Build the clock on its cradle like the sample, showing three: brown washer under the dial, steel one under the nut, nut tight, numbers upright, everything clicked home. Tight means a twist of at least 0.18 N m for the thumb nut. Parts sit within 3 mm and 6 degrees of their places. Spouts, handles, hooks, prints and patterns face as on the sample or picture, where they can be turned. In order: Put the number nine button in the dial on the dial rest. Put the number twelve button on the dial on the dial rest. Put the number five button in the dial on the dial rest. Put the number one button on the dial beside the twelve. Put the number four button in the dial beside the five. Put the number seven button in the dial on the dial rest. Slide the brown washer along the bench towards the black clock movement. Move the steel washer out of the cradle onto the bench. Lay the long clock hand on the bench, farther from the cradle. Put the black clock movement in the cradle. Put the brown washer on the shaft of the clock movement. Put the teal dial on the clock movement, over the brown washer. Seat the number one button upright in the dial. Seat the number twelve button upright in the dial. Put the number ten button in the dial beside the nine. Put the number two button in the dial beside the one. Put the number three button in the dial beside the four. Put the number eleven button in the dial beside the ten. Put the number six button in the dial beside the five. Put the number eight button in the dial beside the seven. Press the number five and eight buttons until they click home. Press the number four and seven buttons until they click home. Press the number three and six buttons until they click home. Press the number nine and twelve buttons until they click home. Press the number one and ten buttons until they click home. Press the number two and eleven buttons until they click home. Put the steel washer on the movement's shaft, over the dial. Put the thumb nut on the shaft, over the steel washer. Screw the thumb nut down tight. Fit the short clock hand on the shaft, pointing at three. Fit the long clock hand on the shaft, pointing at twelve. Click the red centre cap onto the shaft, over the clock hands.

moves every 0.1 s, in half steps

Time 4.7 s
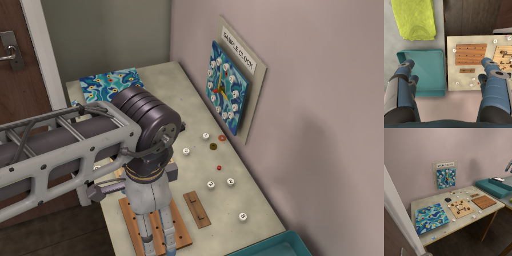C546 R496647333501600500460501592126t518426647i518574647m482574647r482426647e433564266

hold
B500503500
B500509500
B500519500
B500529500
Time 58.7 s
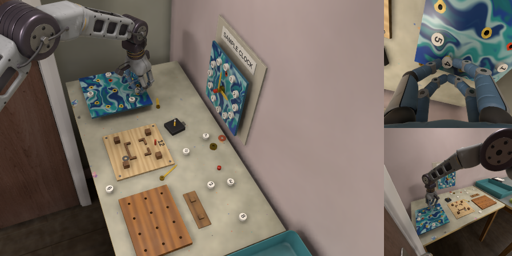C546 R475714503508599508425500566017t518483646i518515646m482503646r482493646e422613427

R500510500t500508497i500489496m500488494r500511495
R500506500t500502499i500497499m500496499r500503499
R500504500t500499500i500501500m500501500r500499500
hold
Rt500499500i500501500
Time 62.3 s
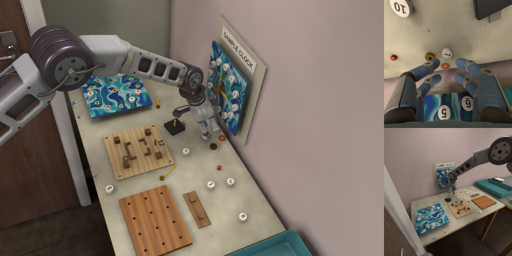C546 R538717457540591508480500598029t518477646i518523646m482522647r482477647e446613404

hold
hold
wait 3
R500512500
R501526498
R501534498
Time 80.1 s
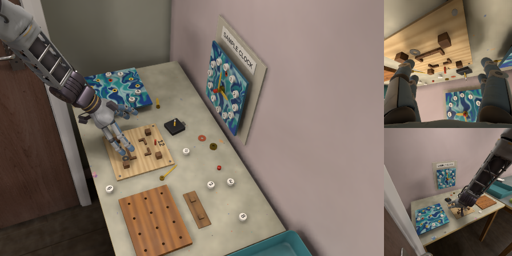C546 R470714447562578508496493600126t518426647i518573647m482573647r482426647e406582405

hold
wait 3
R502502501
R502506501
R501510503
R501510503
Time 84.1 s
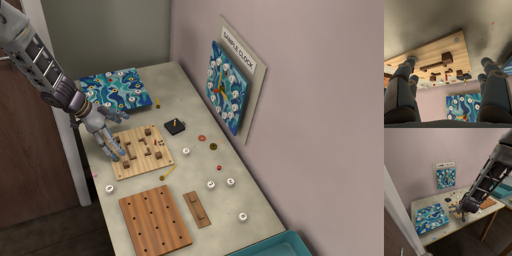C546 R463719447562578508496494600126t519428647i518573647m482573647r482426647e404584408

Rt499499500
hold
hold
R500486500
R499470502
R499446502
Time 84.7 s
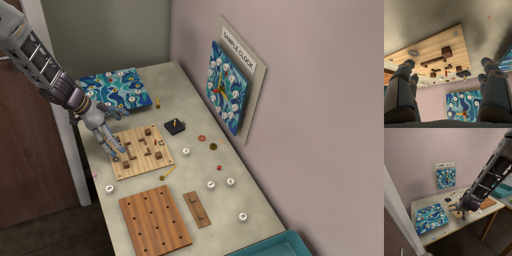C546 R463715447562578508496493600126t518427647i518573647m482573647r482426647e403582405

R502434501
R500438500
R500458500
R500480500
hold
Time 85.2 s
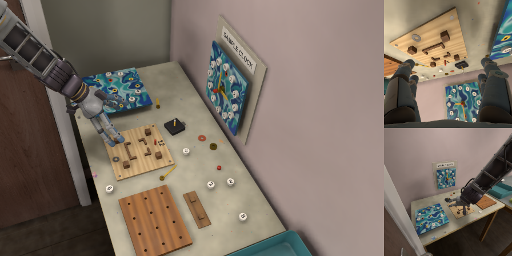C546 R463703447562578508496493600126t518427647i518573647m482573647r482426647e398575397

R500500500
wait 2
B500496500
B500485500
B500469500
B500454500
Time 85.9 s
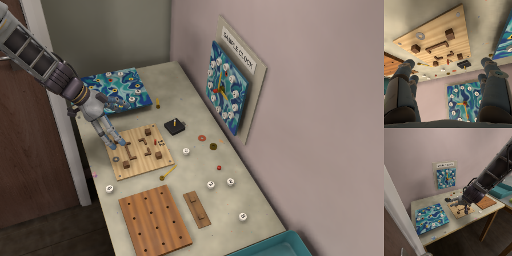C546 R465703442562578508496493600126t518427647i518573647m482573647r482426647e400575392

B500443501
B500438501
B499439501
B499447500
B500459500
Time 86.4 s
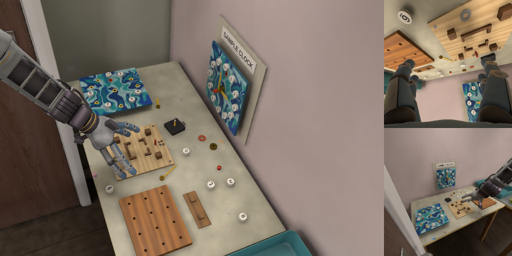C546 R475703418562578508496493600126t518427647i518573647m482573647r482426647e411575365

B501475500
hold
hold
hold
hold
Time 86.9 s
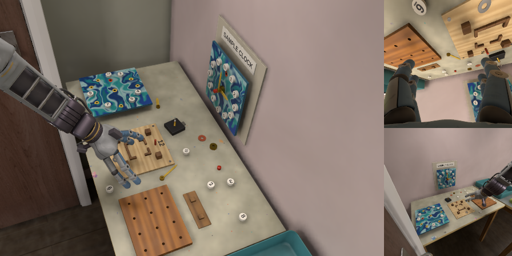C546 R478703410562578508496493600126t518427647i518573647m482573647r482426647e414575360

hold
hold
hold
hold
Ri500501500
Rm500501500
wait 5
R497502501503506503500t500502500i500497500m500497500r500503500
R494504504509512505500t500506500i500493500m500493500r500506500
R491508510518524510500t500509500i500491500m500491500r500509500
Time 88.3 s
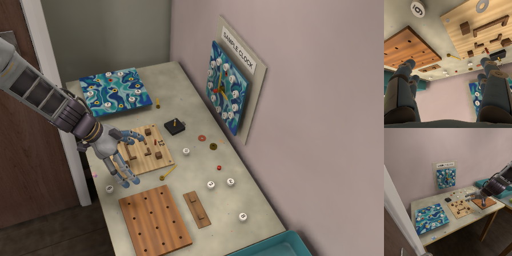C546 R478703410561579508500491600125t518429647i518571647m482571647r482430647e414575360

R486510512524536516500t500510499i500490499m500490499r500510499
R485510514529546520500t500509499i500490499m500490499r500510499
R484510516531552523500t500507499i500490499m500490499r500510499
R485512514531556523500t500506500i500490500m500490500r500510500
R485512514529556522500t500506500i500490500m500489500r500510500
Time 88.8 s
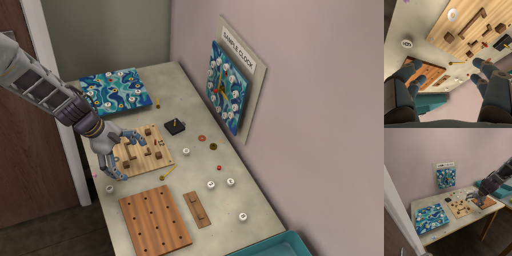C546 R474706414550587506540471587096t518443646i518555646m482555646r482445646e415576361

R486510512527556521500t500507501i500489500m500488500r500511500
R485510514525556521500t500507500i500488495m500488495r500511495
R486510512522558522500t500508500i500488490m500488490r500512490
R486512512520560521500t500508498i500489486m500489486r500511486
R487510513519560521500t500508495i500490489m500490489r500510489
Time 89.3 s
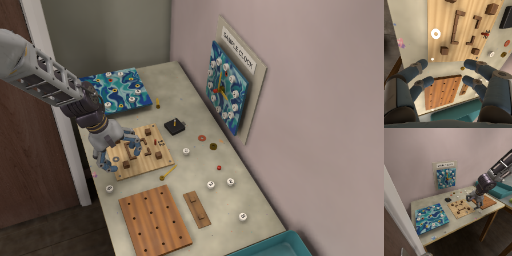C546 R470709416537593504578467553068t518453646i518538640m482537640r482462640e417578363

R487510513517560520500t500508491i500490493m500491493r500510493
R487510513517560520500t500509488i500491497m500491497r500509497
R487512513515562519500t500510489i500497499m500497499r500503499
R488510511511562518500t500510493i500497500m500496500r500503500
R488510511508562520500t500508497i500498500r500502500
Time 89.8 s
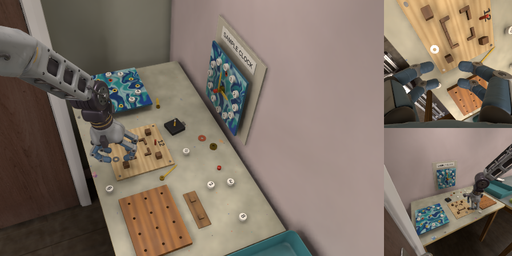C546 R467712419522597501597478501042t518468632i518526631m482526630r482474631e420580366

R486510512508564520500t500506499
R486512512506564519500t500495503i500497499m500498499r500503499
R486510512503564516500t500503500i500499500m500499500r500501500
R486512512501562517500t500503499m500500501
R487512515501564517500m500501500
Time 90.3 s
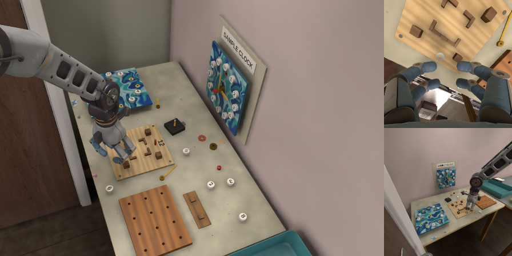C546 R462715423506600498582494444032t518475631i518523630m482523631r482477630e423584369

R487512515499564516500
R486512512497564516500
R486514512494562517500
R488514511493556515500
R491516510492546512500
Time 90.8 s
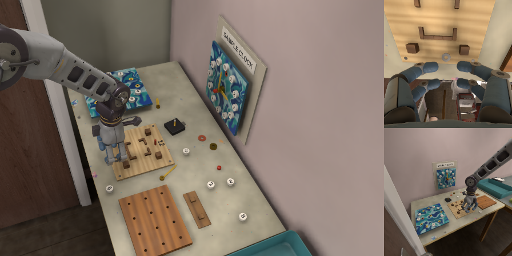C546 R459718426490599496542501409031t518476630i518523630m482524630r482477631e427588373

R489518507496528507500
R492524506
R494516504
hold
R500500500500500500500
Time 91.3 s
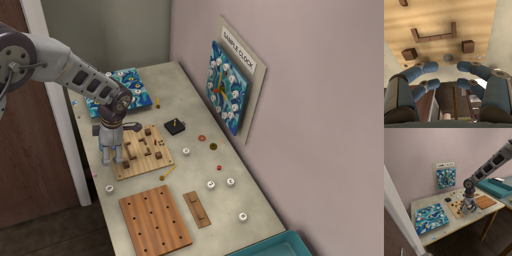C546 R457722427487599496530500405031t518476630i518523630m482524630r482476631e429591376

hold
R500500500
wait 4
R500504500
R500508500
R501512498
R501512498
R501510498
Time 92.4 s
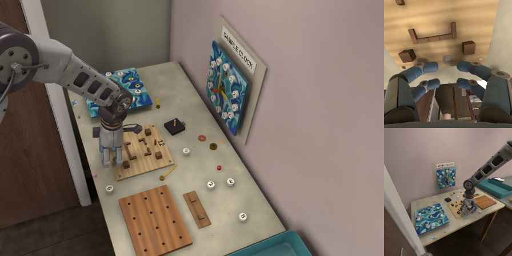C546 R457724427487599496530500405031t518476630i518523630m482524630r482477631e429592377

R500508500
R500508500
R500510500
R500510500
R500508500
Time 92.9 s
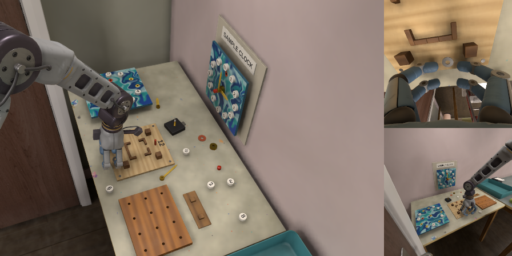C546 R457726427487599496530500405031t518476630i518523630m482524630r482476631e430593377

R500506500
R500506500
R500508500
R500506500
R500506500
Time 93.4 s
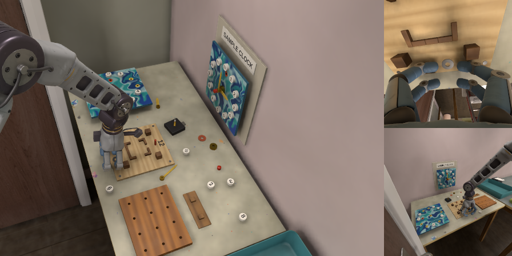C546 R457728427487599496530500405031t518476630i518523630m482524630r482476631e430594378

R500500500
hold
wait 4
R499500502t500501500i500498500m500498500r500502500
Rt500504500i500495500m500495500r500505500
hold
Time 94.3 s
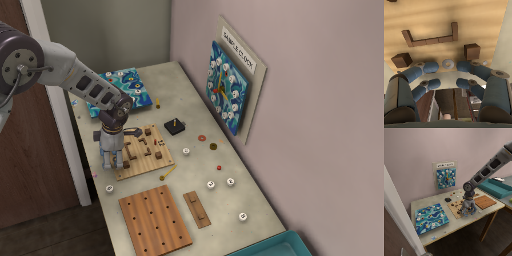C546 R457728427487599496530500405028t518478630i518522630m482522630r482478631e430594378

Rt500504500i500495500m500495500r500505500
Rt500503500i500495500m500495500r500505500
Ri500495500r500505500
Rt500503500i500495500m500495500r500505500
Rt500503500i500495500m500495500r500505500
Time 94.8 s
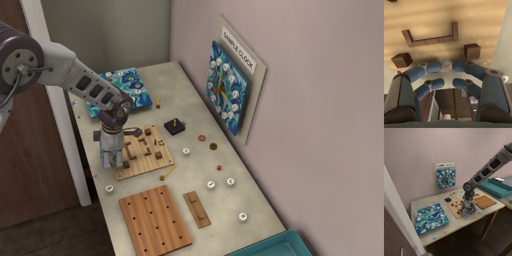C546 R457728427487599496530500405016t518483630i518514630m482515630r482486631e430594378

Rt500504500i500495500r500505500
Rt500499500i500501500m500495500r500505500
Ri500500499m500495500r500505500
Rr500505500
Rm500495500r500505500
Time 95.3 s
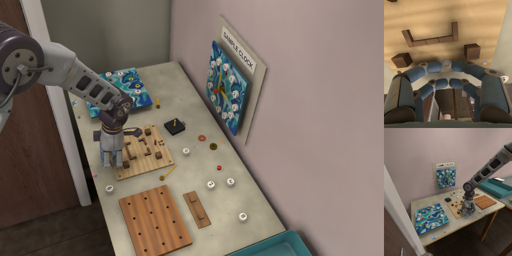C546 R457728427487599496530500405015t518482631i518514630m482508630r482493631e430594378

Rt500502500i500499500m500499500r500501500
Rt500505499i500496499m500497498r500503498
Rt500506498i500494497m500495496r500505496
Ri500493497m500495497
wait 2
R500488500500496500500
R504472499500488500500
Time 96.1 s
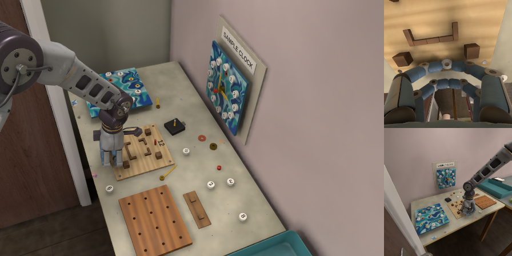C546 R457726427487599496532500405014t518484631i518514631m482507630r482495630e430594378

R516448501503474499500
R539438502503458497500
R577452504503444497500
R612480505503436497500
R635498504503430497500
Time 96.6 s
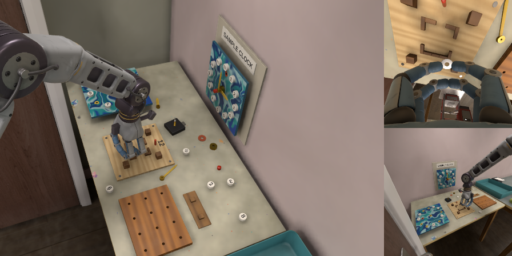C546 R474716427491599494568501427014t518484631i518514631m482507630r482495630e433593374

R639498505503426497500
R639502505501424496500
R639502505499424496500
R639502505499424496500
R637502506499424497500
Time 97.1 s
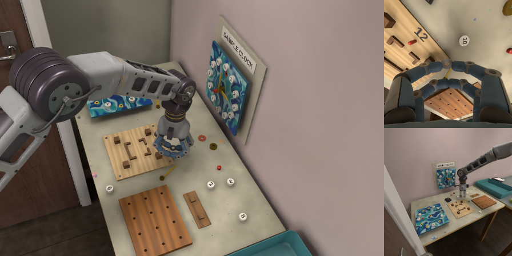C546 R506716428498600490597500477014t518484631i518514631m482507630r482495630e449607376

R625504505498430499500
R608510505496440499500
R577518502497454497500
R548526501499466497500
R527528502498474499500
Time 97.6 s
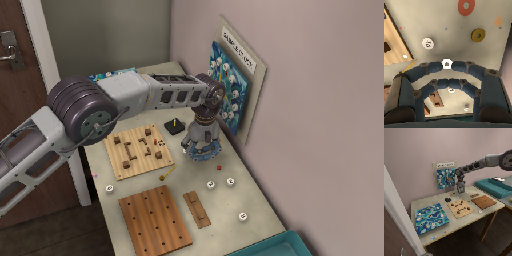C546 R530720428504599488597500526014t518484631i518514631m482507630r482495630e461624378

R516532503498480499500
R508532502498484499500
R504532499501486498500
R502532501500488500500
R500528500500490500500
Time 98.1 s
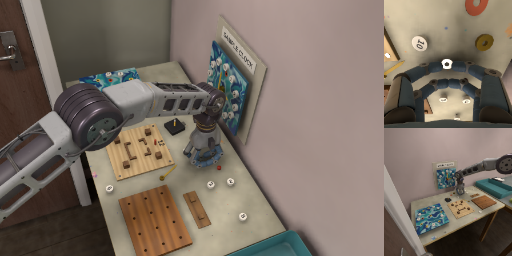C546 R532728429505599488592500538014t518484631i518514631m482507630r482495630e462630379

hold
R498506499t500504498i500494497m500497498r500503498
R500500500t500501499i500498499m500499499r500501499
Rt500499500i500501500m500501500r500499500
hold
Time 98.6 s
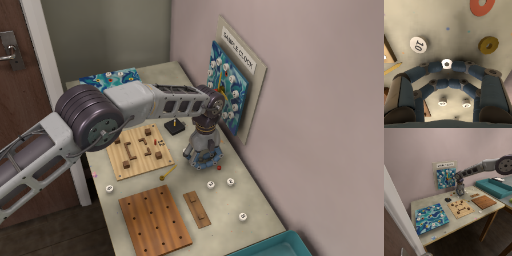C546 R532729429505599488592500540015t518483631i518514631m482508630r482493630e463631380

Rt500499500i500502500m500501500r500499500
Rt500497500i500504500m500506500r500494500
Rt500495500i500507500m500511501r500488501
Rt500492500i500509500m500514501r500485501
hold
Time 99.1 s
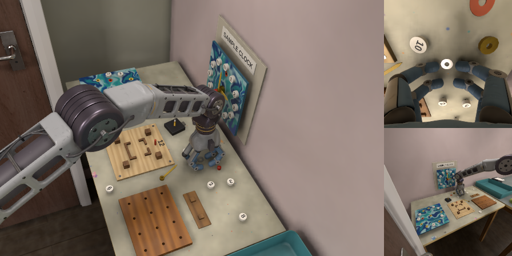C546 R532729429505599488592500539029t518477631i518522631m482519631r482481631e463631380

Ri500503500r500493500
Rm500503500
Rt500501500
Rt500502500
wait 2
R498490499498502499500
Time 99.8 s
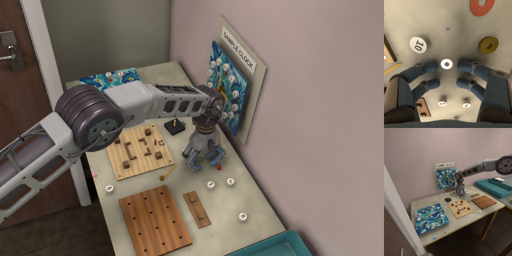C546 R532729429505599488592500539031t518476631i518524631m482524631r482477631e463631380

R495480496496506501500t500502500i500498500m500498500r500502500
R475472486493516502500t500501499i500498499m500498499r500502499
R453476470489526503500t500503499i500495498m500495498r500505498
R426476455485538501500t500502500i500497500m500498500r500502500
R412480446481546500500t500501500i500498500m500498500r500502500
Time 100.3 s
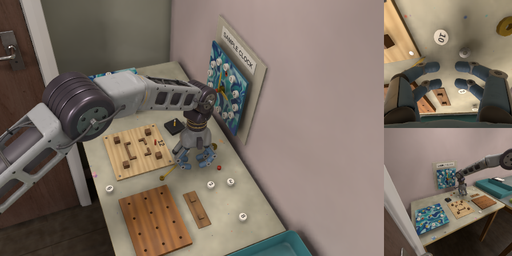C546 R521724422501598478598503519025t518479630i518520630m482520630r482480630e459622379

R404480439477550499500t500502499i500496499m500496499r500504499
R404482439475550498500t500499500i500500501m500500501r500500501
R412486446475544498500t500501501i500501501m500501501r500499501
R430494456480536498500t500500501i500502501r500498501
R455506471486524498500
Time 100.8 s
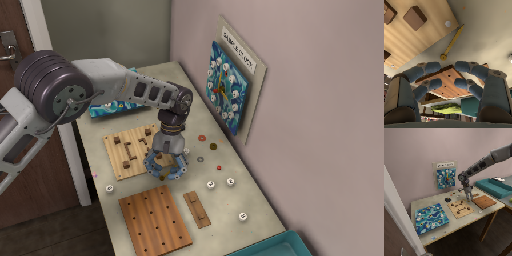C546 R500720409492592462598501482024t518480631i518520631m482520631r482480631e450609377

R476512484492514499500
R491512495
hold
hold
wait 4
R500502500
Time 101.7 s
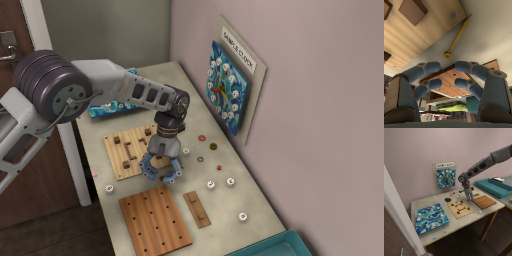C546 R498722407491591460598500478024t518480631i518520631m482520631r482480631e450609378

R500508500
R500512500
R500514500
R500512500
R502512501
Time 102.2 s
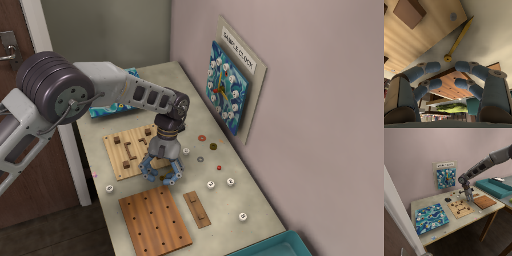C546 R498724407491591460598500478024t518480631i518520631m482520631r482480631e450611378

R500512500
R500512500
R500512500
R500510500
R500508500
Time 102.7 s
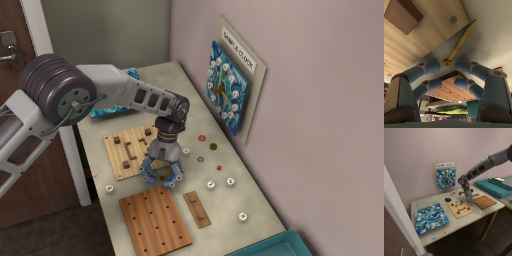C546 R498727407491591460598500478024t518480631i518520631m482520631r482480631e451613379

R500506500
R500506500
R500506500
R500500500
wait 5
Rt500504500i500497500m500497500r500503500
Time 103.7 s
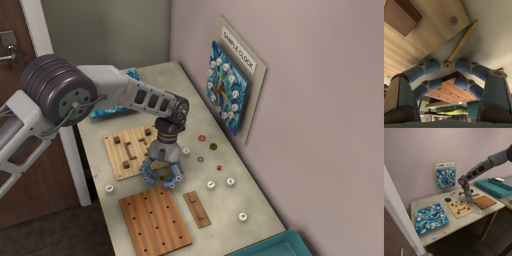C546 R498728407491591460598500478024t518480631i518520630m482520631r482480631e451613379

Rt500506500i500495500m500495500r500505500
Rm500495500r500505500
Rt500504500i500495500m500495500r500505500
Ri500495500m500495500r500505500
Rt500502500i500495500m500495500r500505500
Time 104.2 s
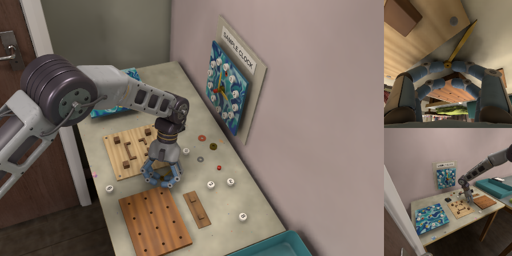C546 R498728407491591460598500478011t518486631i518513631m482513631r482487631e451613379

Rt500498500i500500501m500495500r500505500
Ri500501500m500495500r500505500
Rm500495500r500505500
Rm500495500r500505500
Rt500504499i500495498m500497498r500503498
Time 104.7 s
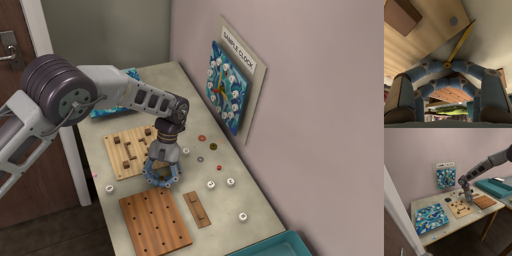C546 R498728407491591460598500478013t518485631i518514631m482507631r482493631e451613379

Rt500505499i500493498m500496497r500504497
Rt500504499i500495499m500498498r500502498
Ri500496499
Rm500498499r500502499
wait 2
R500488500500502500500
R503474499500504500500
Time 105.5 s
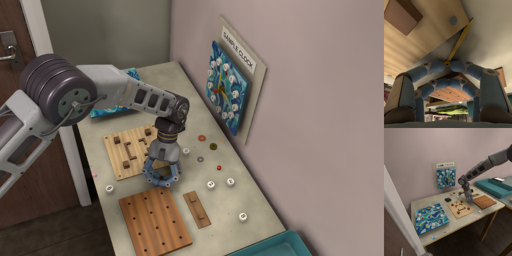C546 R498727407491591461598500478008t518487631i518511631m482506630r482494630e451613379

R510450495500508500500t500503499i500495498m500496498r500504498
R525440487500514500500
R559450473501518498500
R591474458500522500500
R612494446500524500500
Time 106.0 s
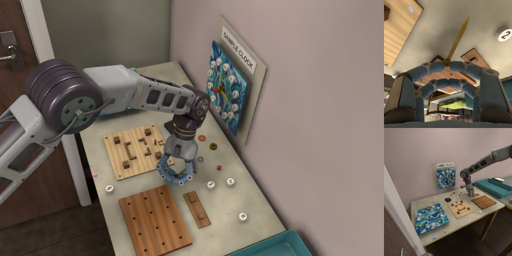C546 R509716402487592462594500466008t518487631i518511631m482506630r482494630e455611373

R617498443500526500500
R615500445500524500500
R609504449500522500500
R587510459498518499500
R564520470498514499500
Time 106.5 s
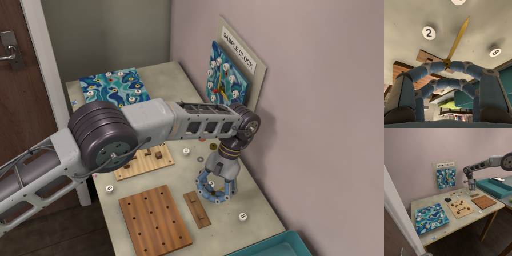C546 R537717388478591466585500447008t518487631i518511631m482506630r482494630e472628365

R539526483498510499500
R524528491500508500500
R512530495500506500500
R508530496501506498500
R505530497
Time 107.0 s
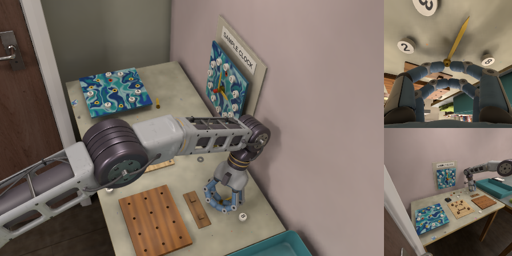C546 R541724386476592467581500441008t518487631i518511631m482506630r482494630e477639364

R503524499500504500500
R500516500
Rt500502499i500497499m500498499r500502499
Rt500501500i500499500m500499500r500501500
Rt500499500i500501500m500501500r500499500
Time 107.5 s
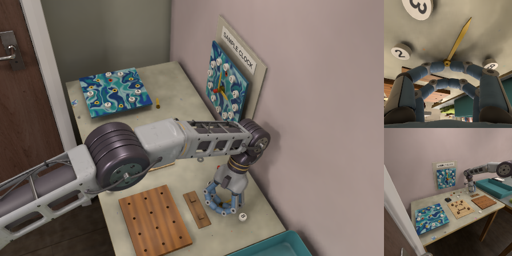C546 R542727386476591468580500440008t518487631i518511631m482507631r482493631e478641364

hold
Rt500498500i500502500
Rt500497500i500503500m500506500r500495500
Rt500495500i500506500m500510500r500490500
Rt500493499i500508499m500512500r500488500
Rt500496499i500506499m500508500
hold
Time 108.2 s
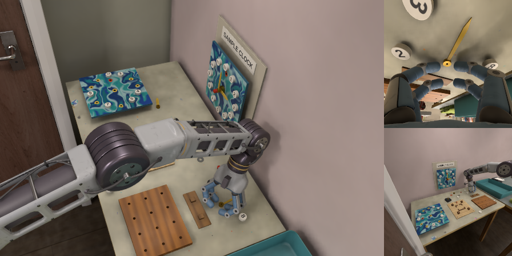C546 R542727386476591468580500440024t518479631i518519630m482518630r482482630e478641364

Rt500501500i500501500
hold
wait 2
R499488502500498500500
R496478507503494499500t500502500i500499500m500498500r500502500
R486472531506488500500i500498499m500498499r500502499
